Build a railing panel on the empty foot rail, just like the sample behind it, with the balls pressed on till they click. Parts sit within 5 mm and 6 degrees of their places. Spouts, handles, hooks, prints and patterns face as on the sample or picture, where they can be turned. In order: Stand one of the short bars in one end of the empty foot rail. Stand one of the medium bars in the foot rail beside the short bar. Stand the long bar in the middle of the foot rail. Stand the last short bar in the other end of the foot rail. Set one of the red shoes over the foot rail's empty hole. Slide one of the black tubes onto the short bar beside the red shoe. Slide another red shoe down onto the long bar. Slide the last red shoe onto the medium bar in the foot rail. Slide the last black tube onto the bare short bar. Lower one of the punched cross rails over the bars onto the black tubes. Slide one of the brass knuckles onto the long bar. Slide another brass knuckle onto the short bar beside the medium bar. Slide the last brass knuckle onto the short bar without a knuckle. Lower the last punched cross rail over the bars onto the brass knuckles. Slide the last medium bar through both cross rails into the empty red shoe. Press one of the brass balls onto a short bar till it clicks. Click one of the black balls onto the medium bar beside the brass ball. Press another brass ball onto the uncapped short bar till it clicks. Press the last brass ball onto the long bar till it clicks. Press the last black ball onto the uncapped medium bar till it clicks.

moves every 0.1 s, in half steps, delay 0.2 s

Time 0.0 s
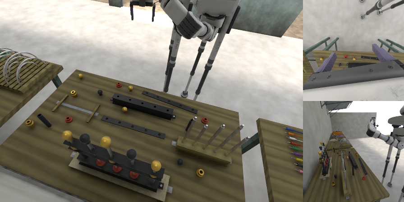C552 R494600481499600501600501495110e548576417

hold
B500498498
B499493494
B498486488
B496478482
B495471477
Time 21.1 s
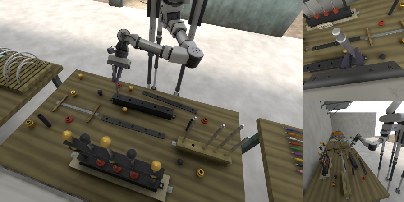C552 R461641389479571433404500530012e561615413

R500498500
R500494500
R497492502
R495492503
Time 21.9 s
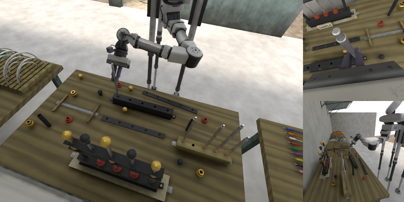C552 R460640389479571433404500530012e560614413

R501502502
hold
hold
R500508500
R500518500
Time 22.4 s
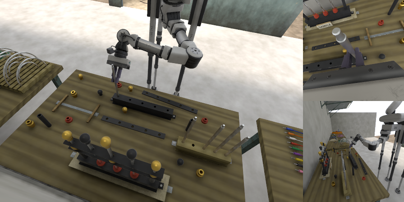C552 R460641389479571433405500530012e560615413

R500532500
R500540500
R501536502
R501524502
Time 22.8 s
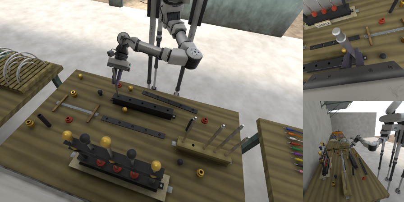C552 R460647389479571433404500530012e561618414

hold
R500502500
hold
hold
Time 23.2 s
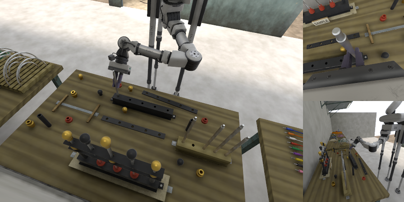C552 R460651389479571433404500530012e561620414

R498500501
R500502500
hold
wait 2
R501502502
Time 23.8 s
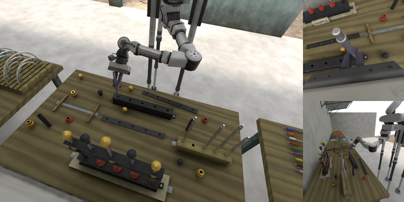C552 R460651389479571433404499530012e561620414

R501504502
hold
hold
hold
R500504500502500499521
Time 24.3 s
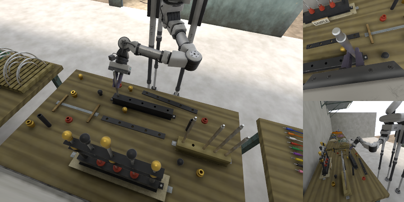C552 R460651389479571432404499530012e561620414

hold
hold
hold
hold
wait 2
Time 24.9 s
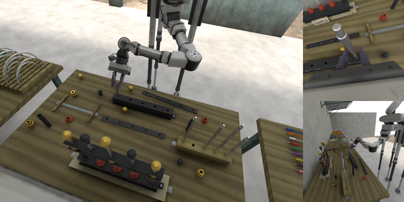C552 R460652389479571433404500530033e561620414

hold
hold
hold
hold
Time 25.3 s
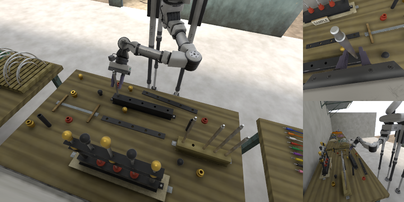C552 R460652389479571433404500530033e561620414

hold
R502496511
R507494524
R516490540
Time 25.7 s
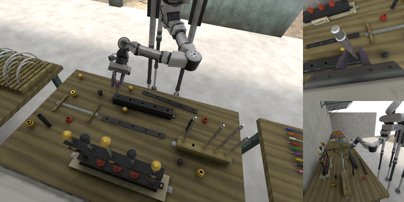C552 R460652389479571433404500530033e561620414

R522488546e516474499
R535488530500502500500e534454503
R551488507e558462514
R571488480502502499500
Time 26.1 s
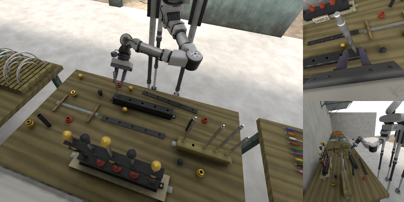C552 R465649398478571433405500530033e565615414

R585488461
R592486447503500501500
R592484444
R590484441
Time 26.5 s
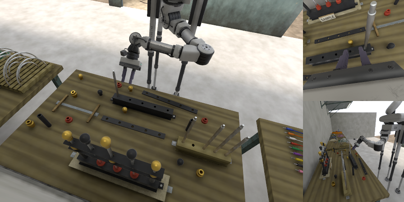C552 R482647391478572434405500531033e584613423

R589484439
R589484439
R589484439
R590484436500498500500
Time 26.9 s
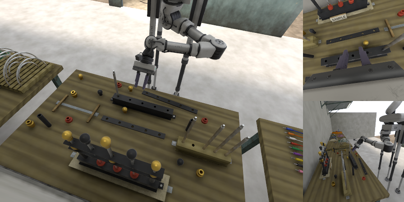C552 R498644380478572434405499531033e601612436

R587484436
R587486436e535490544
R588486437499498498500
R590486436
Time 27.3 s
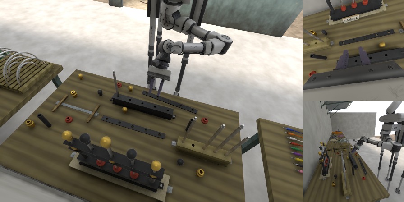C552 R519640365478572434405499530033e611611446

R588486437500498500500
R590484436
R588484437
R589484439
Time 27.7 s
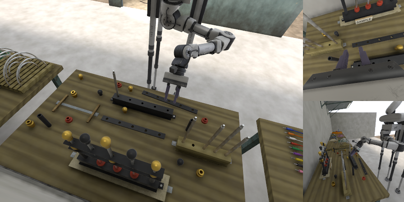C552 R535637353479572434404499529033e615609452

R589484439
R588482437
R588480437
R585480437
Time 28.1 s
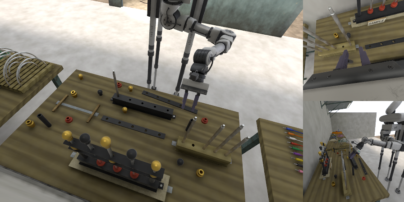C552 R557633339479572434404499529033e615608453

R581482437
R566488445
R549496454497502499500
R527502469
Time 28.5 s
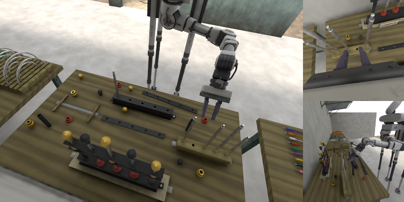C552 R573629326479572434404499529033e613607449

R512506482
hold
hold
hold
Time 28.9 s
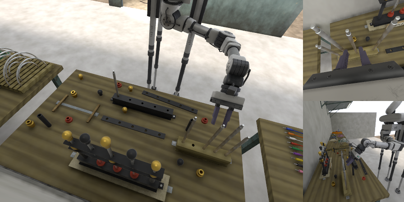C552 R577630321478571433405500530033e611608446

hold
hold
R498506494
R497516488
R491530480
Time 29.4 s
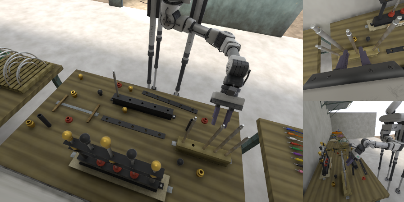C552 R577630321478571433405500530033e611608446

R488542472
R487548467
R487548467
R490536475
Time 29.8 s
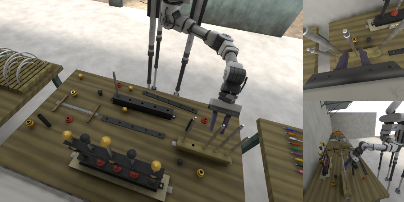C552 R575638315478571433405500530033e607611442

R494520485
R498510494
R499504498
hold
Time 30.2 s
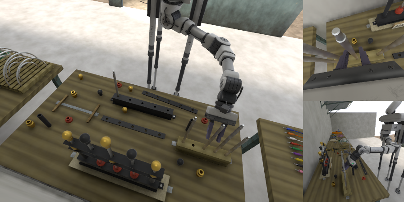C552 R573643312478571433405500530033e604613439

R500500500500500500467
hold
hold
hold
hold
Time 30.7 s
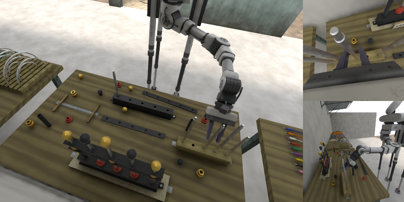C552 R573643312478571433405500530018e604613439

hold
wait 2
R500490500
R500480500
R502460499
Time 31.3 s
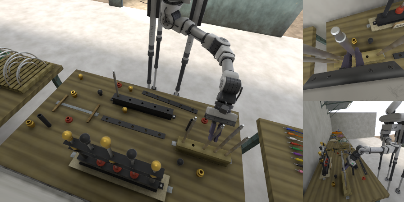C552 R573643312479571433405500530012e604613439

R502444499
R500438500
R500450500
R500466500
